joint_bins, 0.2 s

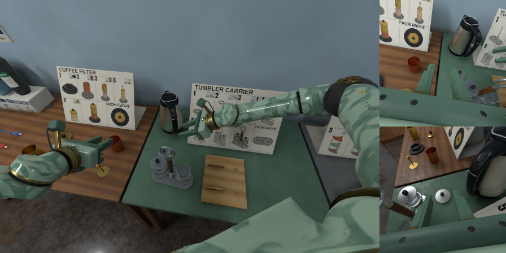R joints 75 53 -109 95 -44 8 -71, 514 -171 956, 46 68 -57, 83 -56 0, 40. L joints 99 43 -128 120 12 -44 -69, 500 108 1045, 69 -47 -55, -57 -82 -1, 31. Torso joints 430. Base. Camera 110 -30 1465, 61 -25 -75, -38 -92 0

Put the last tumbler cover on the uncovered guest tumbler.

97 110 150 105 126 127 116 92 145 136 131 137 169 93 140 72 128 128 128 128
